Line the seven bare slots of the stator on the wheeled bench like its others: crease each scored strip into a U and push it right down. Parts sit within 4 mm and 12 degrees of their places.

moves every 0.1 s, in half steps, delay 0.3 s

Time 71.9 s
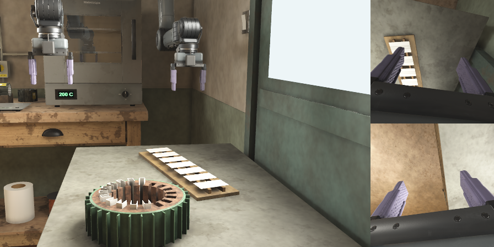C509 R396522542500600500598500519094e366465628 L497531603500600500598500519094e474484690

hold
B501499502
B505495507
B510490514
B516484522
B521479529
B526475535
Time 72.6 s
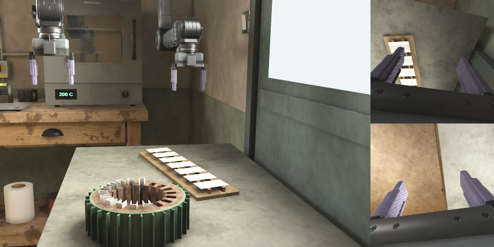C509 R397522541500600500598500520094e366465627 L498531603500600500598500520094e473484689

B530472541
B534468547
B538464552
B542461557
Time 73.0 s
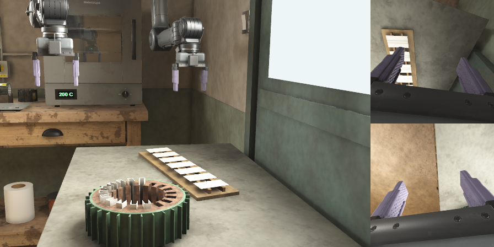C509 R405522528500600500596500529094e366465613 L499531600500600500596500529094e467484684

B545459561
B547457564
B549455567
B551453569
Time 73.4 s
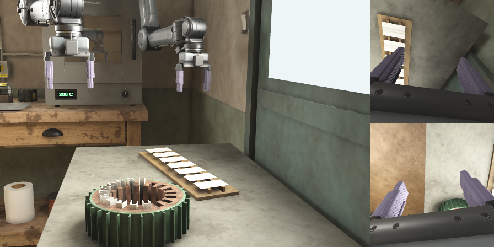C509 R421522510500600500589500545094e369465588 L502531596500600500589500545094e457484674

B552453569
B552453570
B552453570
B551454569
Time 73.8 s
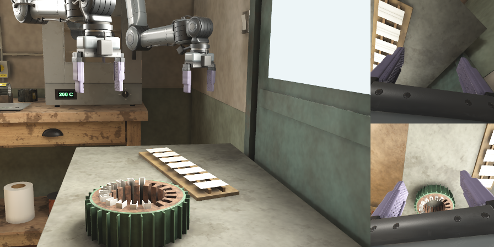C509 R446522490500600500578500562094e379465557 L508531592500600500578500562094e447484660

B550455567
B548456565
B545458562
B542461557
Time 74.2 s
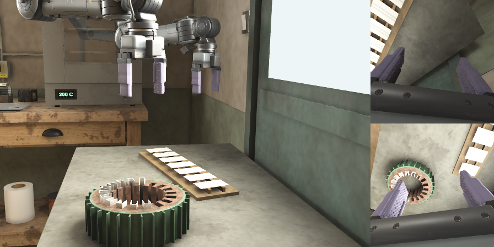C509 R475522476500600500563500578094e395465526 L514531588500600500563500578094e440484642

B539464553
B535467548
B531471543
B526475536
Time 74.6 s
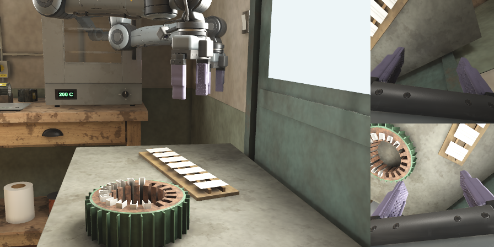C509 R503522470500600500547500588094e415465503 L520531587500600500547500588094e437484625

B521479530
B516484523
B512488516
B507493509
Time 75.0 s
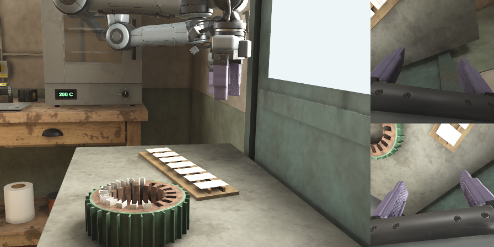C509 R522522468500600500536500593094e432465490 L524531587500600500536500593094e437484613

hold
hold
hold
hold
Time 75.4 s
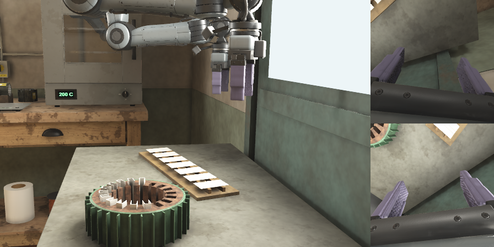C509 R528522468500600500532500595094e439465485 L525531586500600500532500595094e438484608

hold
hold
R500502500 L500502500
R500514500e500514500 L500514500e500514500
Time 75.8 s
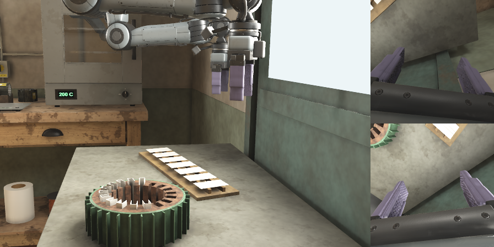C509 R528522468500600500532500595094e439465485 L525531587500600500532500595094e438484609

R500530500e500532500 L500530500e500532500
R497544501e500542500 L498544499e500542500
R500552500e500542500 L500550500e500542500
R500548500e500540500 L500548500e500540500
R500540500e500540500 L500542500e500540500
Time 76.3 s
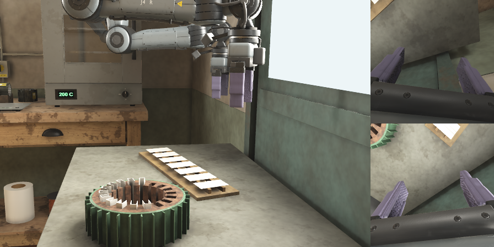C509 R528527468500600500532500595094e439468485 L525536587500600500532500595094e438487608

R500536500e500540500 L500536500e500540500
R500526500e500540500 L500526500e500540500
hold
hold
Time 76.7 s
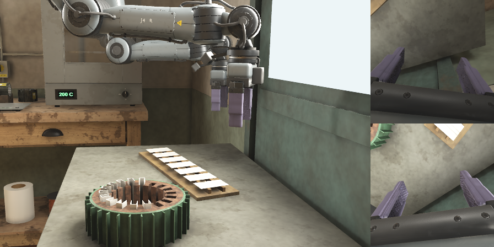C509 R528537468500600500532500595094e439477485 L525546587500600500532500595094e437496608

R503500499
hold
hold
R496506503498490499460 L500504487497508496460
